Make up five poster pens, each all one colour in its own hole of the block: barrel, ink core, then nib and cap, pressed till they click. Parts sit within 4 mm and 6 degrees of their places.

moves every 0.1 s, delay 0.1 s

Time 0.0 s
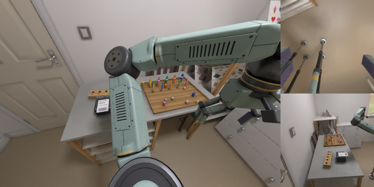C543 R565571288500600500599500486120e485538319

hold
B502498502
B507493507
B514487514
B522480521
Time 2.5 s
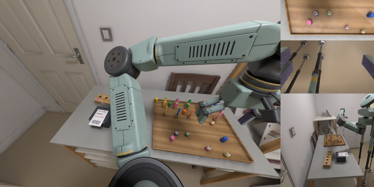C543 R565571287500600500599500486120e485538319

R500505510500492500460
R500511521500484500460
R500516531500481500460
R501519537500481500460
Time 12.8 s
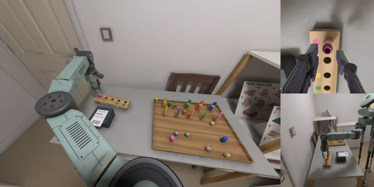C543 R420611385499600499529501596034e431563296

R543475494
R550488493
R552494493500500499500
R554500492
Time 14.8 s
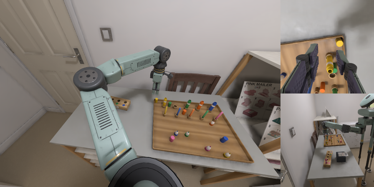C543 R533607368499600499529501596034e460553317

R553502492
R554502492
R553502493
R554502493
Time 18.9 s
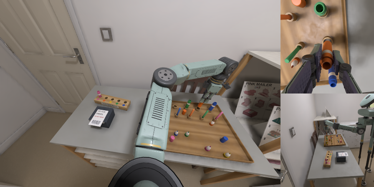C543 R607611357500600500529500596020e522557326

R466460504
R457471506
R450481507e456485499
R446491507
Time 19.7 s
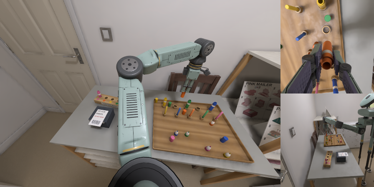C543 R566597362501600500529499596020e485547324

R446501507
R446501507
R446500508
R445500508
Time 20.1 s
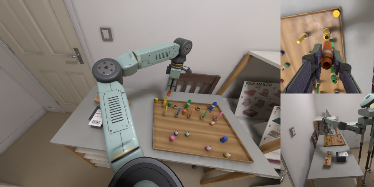C543 R543597365500600500529500596020e467548318

R445500507
R445500507
R445500507
R446501507
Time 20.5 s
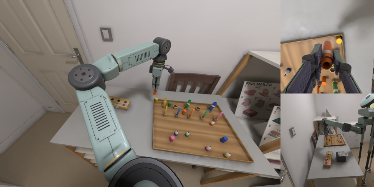C543 R519597369501600500529500596020e452550310

R446500507
R446500507
R444500507
R445500507
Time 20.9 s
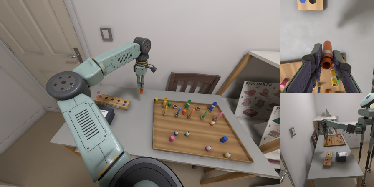C543 R496597372501600500529500596020e441552302

R445500507
R445500507
R445500507
R445500507
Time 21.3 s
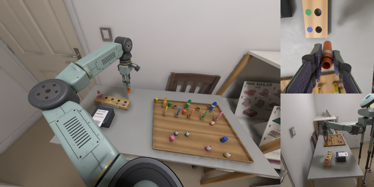C543 R473597375501600500529500596020e434554296

R445500507
R446501507
R446501507
R446502508
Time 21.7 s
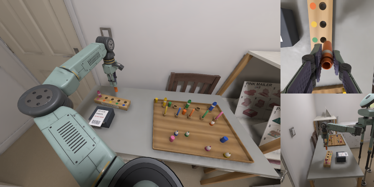C543 R449597378501600500529500596020e430556292

R449504507
R458507505
R472508504
R485505502
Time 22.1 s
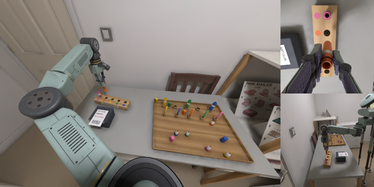C543 R431600381501600500529500596020e430558293

hold
hold
hold
R501513501
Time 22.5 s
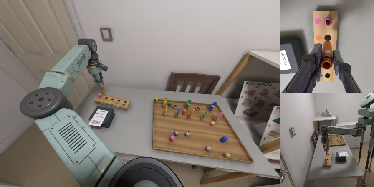C543 R430600381500600500529500596020e430558293

R502527502499500501500
R502539501
R501540501
R500532500
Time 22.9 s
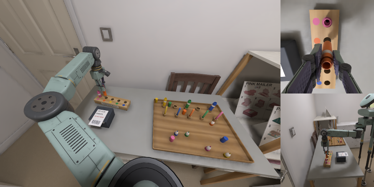C543 R430614381499600499529501596020e428565292

R500521500
R500519499
R500522500
R500517500
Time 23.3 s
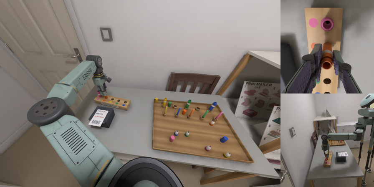C543 R431624381499600499529501596020e427570292

R500510500
R500504500
hold
hold
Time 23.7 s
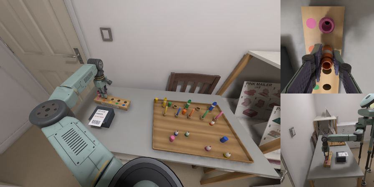C543 R431626381499600499529501596020e426571292

R500499500500500500514
hold
R500500500
hold
hold
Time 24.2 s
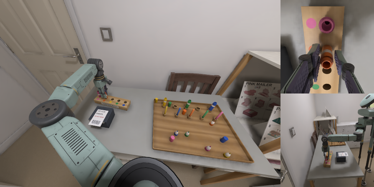C543 R431626381499600499529501596034e426571292

hold
hold
hold
hold
R500486500
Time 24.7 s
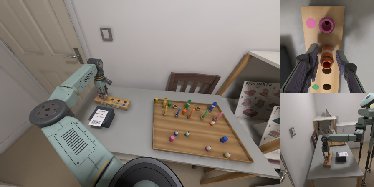C543 R431626381499600499529501596034e426571292

R501471500
R508458499
R517454498
R532463496
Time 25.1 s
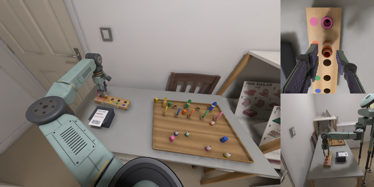C543 R433613381499600499529501596034e428563292

R546476494500500499500
R554490493
R556496494
R557501493
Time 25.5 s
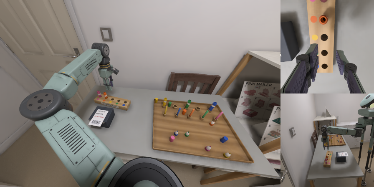C543 R452604378499600500529501596034e430559293

R555503493
R555503493
R556503493
R557504493
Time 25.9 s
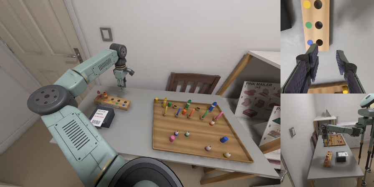C543 R476605375499600499529501596034e434558298

R557504493
R557503493
R556503493501500499500
R555503493
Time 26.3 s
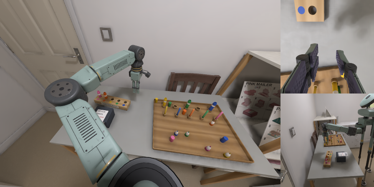C543 R500607372499600500529501596034e442557306

R556504493
R555504493
R556504493
R556506493
